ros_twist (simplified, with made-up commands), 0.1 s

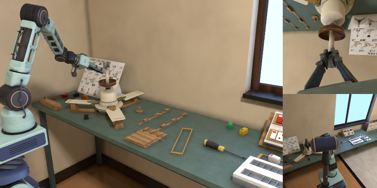R 636 153 290, 86 -14 -49, 0 96 -28, 11. Base. Camera -428 -1174 689, 69 65 -31, 68 -74 -3

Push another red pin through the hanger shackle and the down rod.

twist: {linear: {x: 0.020, y: -0.003, z: 0.001}, angular: {x: 0.00, y: 0.00, z: 0.00}}
gripper: {position: 0.008}
cmd_vel: {linear: {x: 0.000, y: 0.000}, angular: {z: 0.00}}
